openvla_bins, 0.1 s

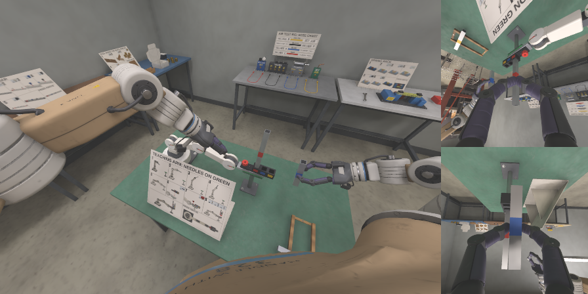R 308 100 564, -74 14 65, -43 65 -63, 13, tips 0 -13 145, 0 16 146. L 10 6 502, 56 40 73, -40 -64 66, 0, tips 0 8 146, 0 -1 145. Base. Camera 760, 0 -70 -72

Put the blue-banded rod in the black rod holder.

113 117 135 131 123 133 0 128 128 128 128 128 128 128 128 128 128 128 128 0 128 128 128 128 128 128 128 128 128
